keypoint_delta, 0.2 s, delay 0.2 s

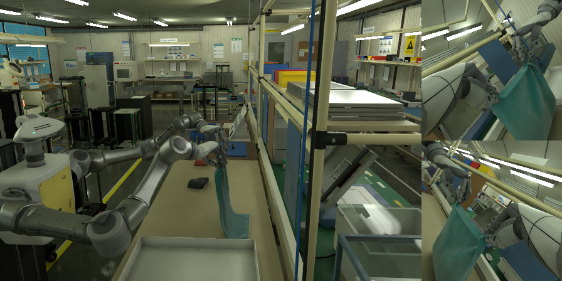R 28 424 1170, 46 82 33, 66 -57 49, 0, tips 17 44 135, 28 58 136, 6 57 135, -11 51 131. L 43 426 1362, 41 83 -39, -60 56 57, 0, tips 17 -41 135, 25 -53 135, 7 -56 135, -11 -51 132. Base. Camera 1560, 0 27 96, 100 1 0

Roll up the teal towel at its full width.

R444564513474515482477520484t505535482i492478490m501490495r500500500 L443564495476514521478519519t505462482i494520490m499511494 B500500500
